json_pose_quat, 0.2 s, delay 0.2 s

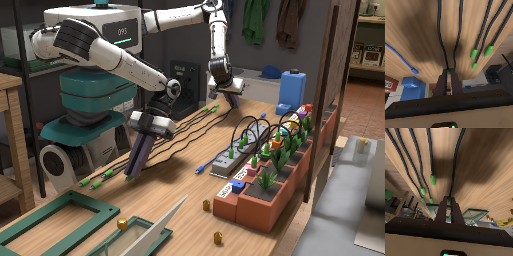R 410 -349 896, -5 -67 -74, 99 -10 3, 11. L 459 324 895, 5 67 -74, -100 4 -3, 11. Base. Camera 943 -1114 1412, -39 84 -38, 90 43 2
{"right": {"position": [0.410, -0.349, 0.896], "rotation": [0.250, 0.695, 0.623, -0.258], "gripper": 0.011}, "left": {"position": [0.459, 0.324, 0.895], "rotation": [0.269, -0.650, 0.668, 0.242], "gripper": 0.011}, "base": [0.000, 0.000, 0.000]}

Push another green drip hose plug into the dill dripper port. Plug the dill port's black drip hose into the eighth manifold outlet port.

{"right": {"position": [0.404, -0.340, 0.968], "rotation": [0.218, 0.767, 0.578, -0.176], "gripper": 0.000}, "left": {"position": [0.451, 0.318, 0.968], "rotation": [0.232, -0.723, 0.631, 0.160], "gripper": 0.000}}
